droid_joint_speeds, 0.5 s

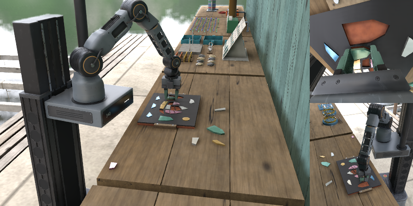R joints -57 45 103 0 32 -44, 306 384 857, 0 0 -100, 98 20 0, 43. Torso joints 554. Base. Camera 884 -1187 1506, -36 85 -38, 92 39 -2

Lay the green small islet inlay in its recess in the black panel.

[0.00, 0.03, -0.01, 0.00, -0.02, 0.00, 0.61, 0.000, 0.000, 0.000, 0.000]
